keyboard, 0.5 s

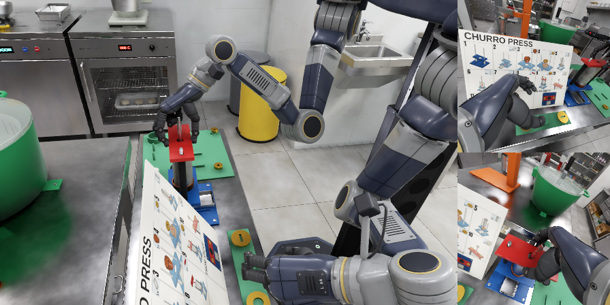R -109 406 609, 5 97 -25, -98 0 -19, 50, tips 16 12 124, 24 77 125, 7 77 125, -10 43 56, -22 41 51. L 91 451 315, -20 67 72, 96 0 27, 59, tips 15 -9 124, 23 -84 125, 6 -84 125, -10 -41 66, -21 -39 60. Base. Camera 643, 2 59 81, 100 -4 0

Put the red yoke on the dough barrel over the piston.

R> z10 thumb -2 -37 7 index 2 21 3 middle 1 21 5 L> x1
